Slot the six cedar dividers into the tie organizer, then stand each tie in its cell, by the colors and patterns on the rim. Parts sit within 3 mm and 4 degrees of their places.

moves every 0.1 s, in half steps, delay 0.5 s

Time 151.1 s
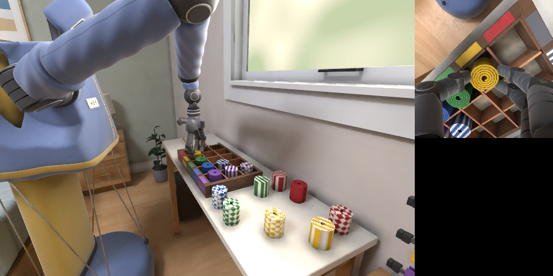C519 R481589468500600500537500593044t500467676i515533678m485533678e489458371

Rt500503499i500497499m500498499
Rt500499500i500501500m500501500
Rt500498500i500502500m500502500
Rt500497500i500503500m500503500
Rt500496500i500504500m500504500
Rt500495500i500504500m500504500
Rt500497500
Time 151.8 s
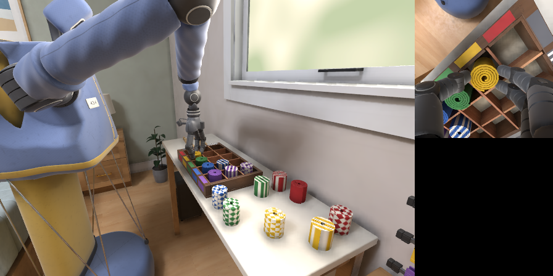C519 R481589468501600500537500593049t500464677i515535678m485535678e489458371

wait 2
R498496501
R498480501
R499464498500502500500
R506454477
R514454448500502500500e467476431
R523468423500504500500e462488412
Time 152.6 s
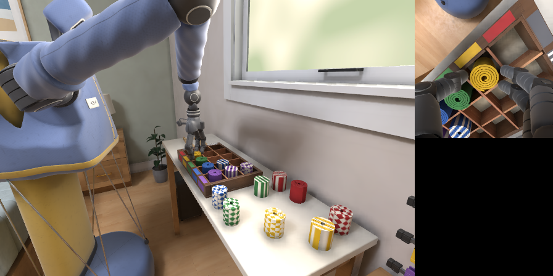C519 R481589468501600500537500593057t500460677i515539678m485539678e489458371

R527488408498506501500e462506400
R531498403498506501500e461514401
R531498403500504500500e454514402
R530498404500504500500e452518406
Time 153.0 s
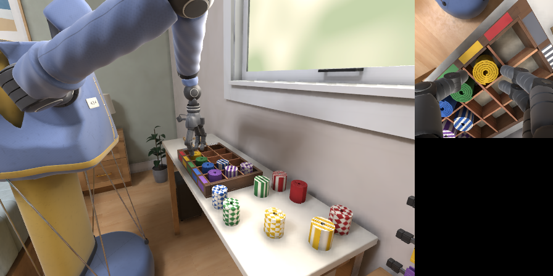C519 R482582464501600500538499592057t500460677i515539678m485539678e484453362

R529496402497506499500e451518413
R531496403497506499500e450518420
R530498404497506499500e449520423
R531498403e448522425
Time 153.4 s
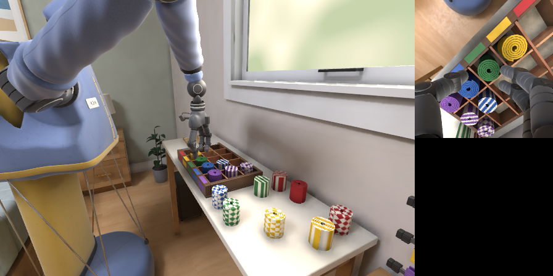C519 R489579444500600501542499591057t500460677i515539678m485539678e475455341

R531498403497504499500e448522430
R528500409499506498500e450522438
R525504417e456520449
R517508442497502499500e475522468
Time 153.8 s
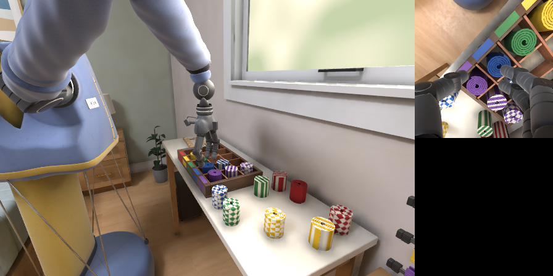C519 R497579419500600501546499589057t500460677i515539678m485539678e463459322

R510514466498502501500e488520481
R504510487
hold
hold
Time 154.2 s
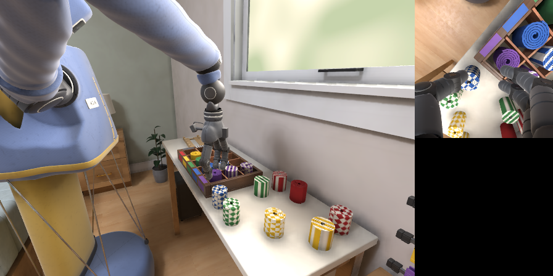C519 R503580400500600501549499587057t500460677i515539678m485539678e452463308

hold
hold
hold
R499512503499500498500
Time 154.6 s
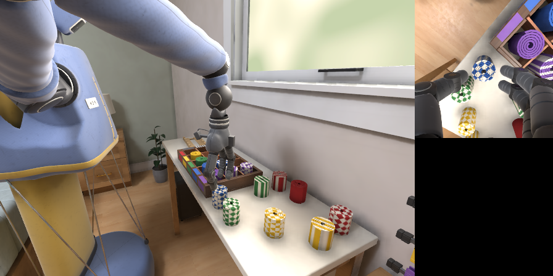C519 R505583393500600501549500587057t500460677i515539678m485539678e450465305

R499528503
R498534501
R497530499
R498520501
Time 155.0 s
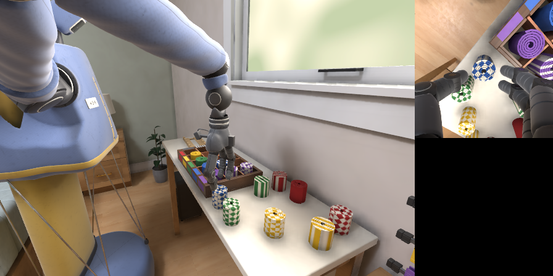C519 R505582393500600500549500587057t500460677i515539678m485539678e450465305

R496510502
hold
hold
hold
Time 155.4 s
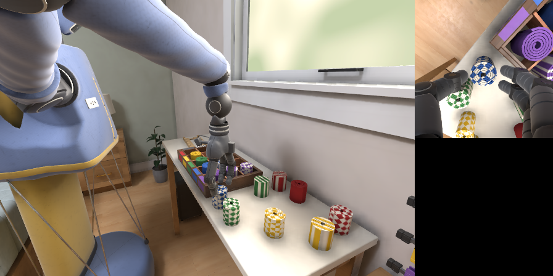C519 R505590393500600500549500587057t500460677i515539678m485539678e452469306

Rt500505500i500495500m500495500
hold
Rt500505500i500495500
Rt500505500i500495500m500495500
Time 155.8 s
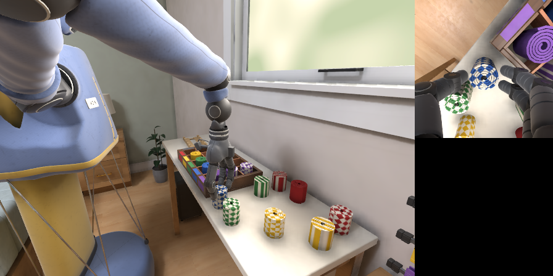C519 R505591393501600500549500587057t500460677i515539678m485539678e452470306

Rt500499500i500499500m500501500
Rt500504499i500497499m500497499
Rt500509497i500494498m500494498
Rt500513497i500491498m500491498
R499488503
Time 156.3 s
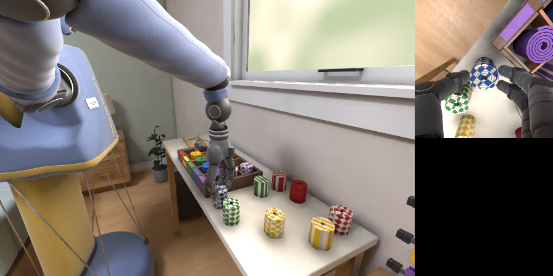C519 R505591393501600500549500587049t500464677i515534678m485535678e452470306

R499474503i500491498e492486497
R498452501m500491498
R496428502
R502420513
R512424537e511460526
R522444561498496501500e534458550
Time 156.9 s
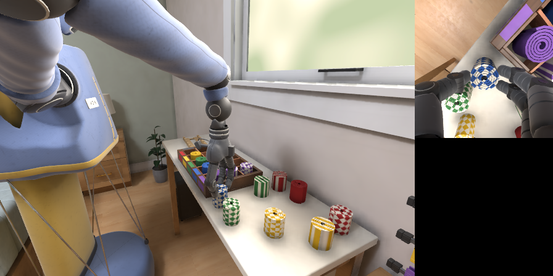C519 R505588393501600500549500587045t500466676i515533678m485534677e452468306

R532468580498494501500e552468566
R535490590500494500500e561482575
R536496592500494500500e559486575
R533496591500494500500e557490576
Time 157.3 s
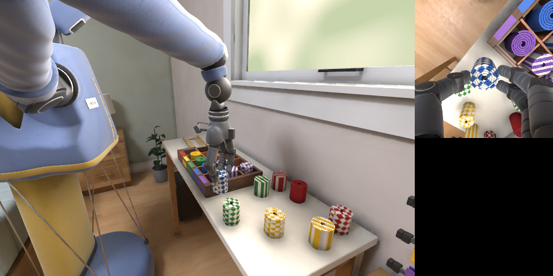C519 R506573396501600500549499587045t500466676i515533678m485534677e451461308

R534496593502494499500e553494578
R536496592501494497500e551498577
R534498593501494497500e547500579
R532502589502494499500e544502577
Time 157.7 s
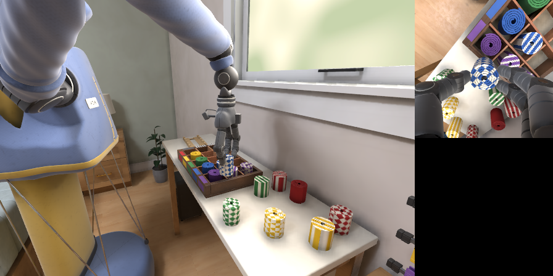C519 R514570415500600499545500589045t500466676i515533678m485534677e463454325

R530508581502494499500e541510571
R522516561e532514553
R511524535
R502520513
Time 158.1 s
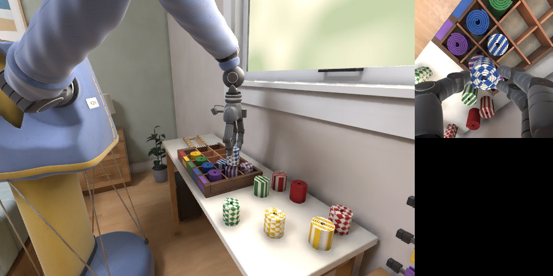C519 R522570435500600499541500591045t500466676i515533678m485534677e475452343

R499508503
hold
hold
hold
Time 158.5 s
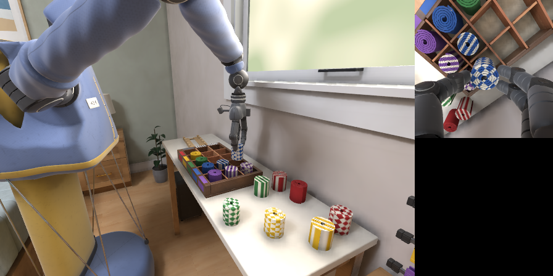C519 R528574449500600500539500592045t500466676i515533678m485534677e482453356

R497524504500498500500
R495552503
R496556502
R498546501e512526505
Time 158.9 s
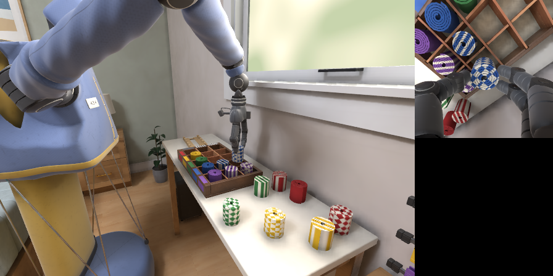C519 R528575449501600500539500592045t500466676i515533678m485534677e482454356

R496530502
R495518503
hold
hold
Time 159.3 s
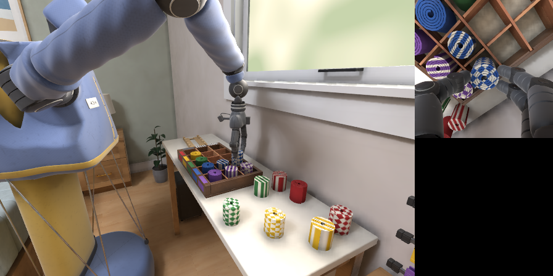C519 R528584449500600500538500593045t500466676i515533678m485534677e485460357

R498498501
hold
Rt500508498i500493499m500493499
Rt500503500i500498500m500498500
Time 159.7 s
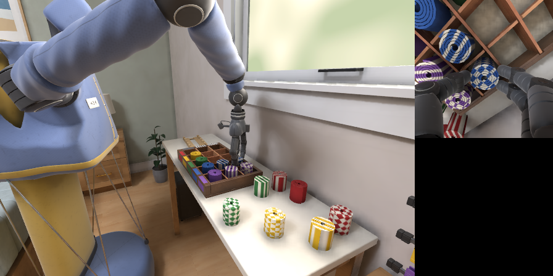C519 R528589449500600500538500593045t500466676i515533678m485534677e486462357

Rt500499500i500501500m500501500
Rt500498500i500502500m500502500
Rt500497500i500503500m500503500
Rt500497500i500503500m500503500
Ri500503500
Rt500497500
R498494501
R498480501i500501500
R501464497
R508452476
R517452449
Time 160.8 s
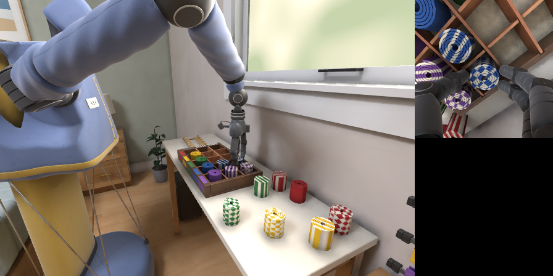C519 R528589449501600500538500593055t500461677i515538678m485538678e486462357

R526470424e473488451
R534488408e473498447
R537496405e474508446
R538496404e476512449
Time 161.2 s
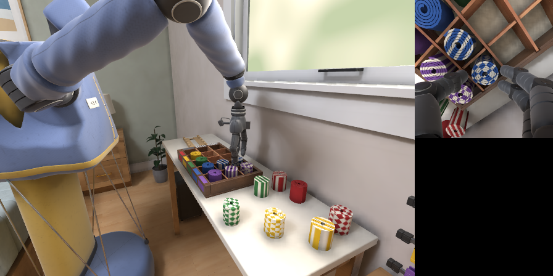C519 R529581445501600500538499593056t500460677i515539678m485538678e484459355

R535498410e477510455
R530502417e481510463
R521508440
R511514465
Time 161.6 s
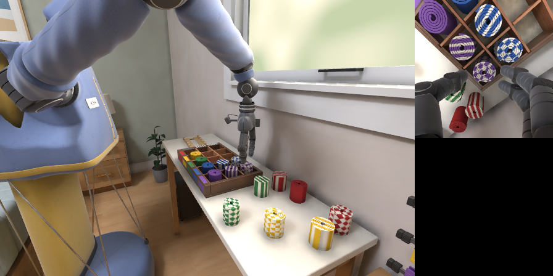C519 R536579427500600501538499593056t500460677i515539678m485538678e477458342

R505510488
R502502499
hold
R496496502
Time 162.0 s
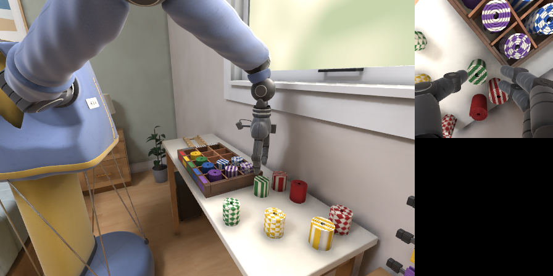C519 R543580409500600501538499593056t500460677i515539678m485538678e472460333

hold
hold
R498514501
R498530501
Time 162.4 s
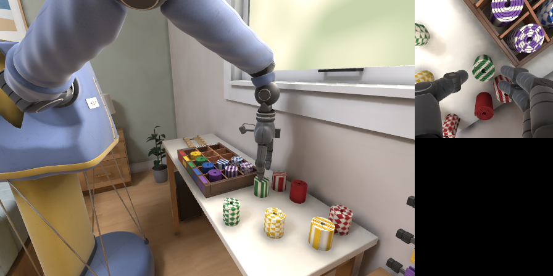C519 R544582407500600500538500593056t500460677i515539678m485538678e472461333

R498534501
R496528502
R496520502
R497508504e505504504
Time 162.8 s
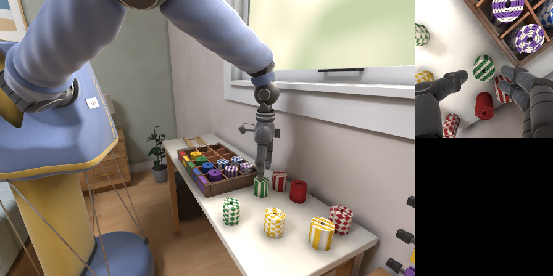C519 R544583407501600500538500593056t500460677i515539678m485538678e473461333

R499500503
R498498501
hold
hold
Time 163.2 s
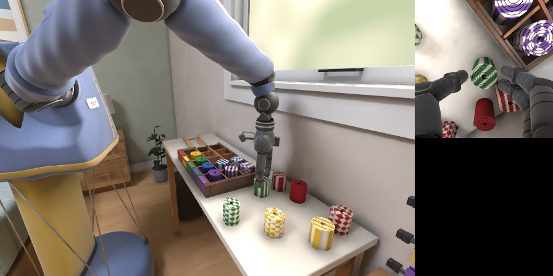C519 R544591407500600500538500593056t500460677i515539678m485538678e474465333

Rt500504500i500496500m500496500
Rt500505500i500495500
Rt500505500i500495500m500496500
Rt500505500i500495500m500496500
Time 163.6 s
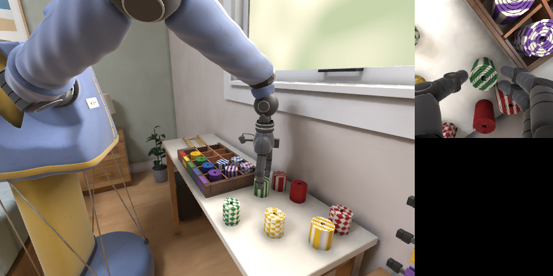C519 R544591407501600500538500593056t500460677i515539678m485538678e474465333

Rt500501500i500495500m500496500
Ri500500499m500496500
Rt500505499i500497499m500498500
Rt500510498i500494499m500496499
R496494502t500514496i500491498m500493498
